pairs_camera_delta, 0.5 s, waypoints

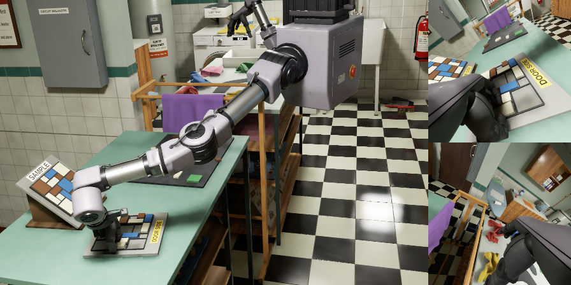R 121 -512 2164, 7 92 39, -80 -18 58, 96, tips 15 -12 123, 26 105 124, 5 106 125, -16 106 122, -40 102 103. L -281 296 1312, 18 91 37, 14 35 -93, 9, tips 15 -28 109, 22 -58 110, 5 -45 62, -12 -43 56, -28 -40 50. Base. Camera 783, -7 -92 -39

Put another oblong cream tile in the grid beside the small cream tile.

R: position x=+0 y=+0 z=+0 thumb thumb_x=+0 thumb_y=+0 thumb_z=+0 | L: position x=-1 y=-5 z=-2 rotation rx=+0.1 ry=-0.4 rz=+0.8 grip=+2 thumb thumb_x=+0 thumb_y=+1 thumb_z=+0 index index_x=+0 index_y=-2 index_z=+0 middle middle_x=+0 middle_y=+0 middle_z=+1 ring ring_x=+0 ring_y=+0 ring_z=+0 little little_x=+0 little_y=+1 little_z=+1 | base forward=-1 left=+0 turn_left=+0.0
